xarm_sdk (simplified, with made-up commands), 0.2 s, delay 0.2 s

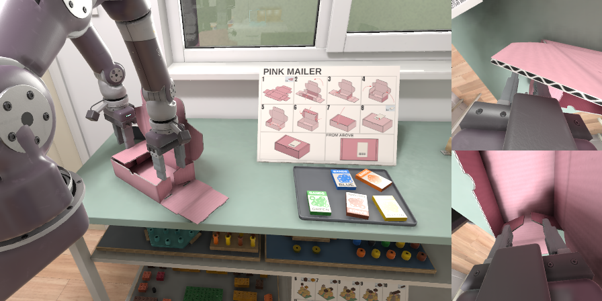R 449 -58 73, -1 0 -100, 98 -17 -1, 60. L 495 153 84, 3 5 -100, -19 -98 -6, 31. Base. Camera -47 -510 524, 74 42 -52, 47 -88 -4
right.set_servo_cartesian([448.7, -58.2, 72.6, -179.3, 0.1, 80.1])
right.set_gripper_position(539)
left.set_servo_cartesian([495.2, 152.8, 83.6, -176.7, -0.8, -11.3])
left.set_gripper_position(283)
base.move(0.0, 0.0, 0.0)

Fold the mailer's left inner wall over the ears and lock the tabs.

right.set_servo_cartesian([445.9, -60.1, 62.3, -178.6, 0.5, 80.1])
right.set_gripper_position(553)
left.set_servo_cartesian([495.5, 153.2, 69.7, -176.0, -0.7, -10.8])
left.set_gripper_position(284)
base.move(0.0, -0.1, 0.0)
